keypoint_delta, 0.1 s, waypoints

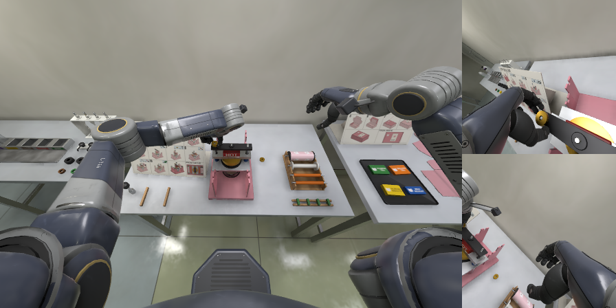R 269 316 392, -7 97 24, -25 -25 93, 49, tips 15 15 124, 21 79 126, 4 79 126, -12 79 122, -27 81 109. L -74 514 461, 2 100 0, 78 -1 -62, 34, tips 15 -23 125, 24 -72 126, 6 -71 125, -10 -40 66, -21 -39 59. Base. Head 0 52. Camera 1511, 0 79 61, 100 0 0

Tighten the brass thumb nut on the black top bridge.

R500500501501501494499499503t500500500i500500500m500500500r500501500l500500500 L500501501496500501503499497t500495500i500504500m500504500r500500499l500500500 B500501500 E499499
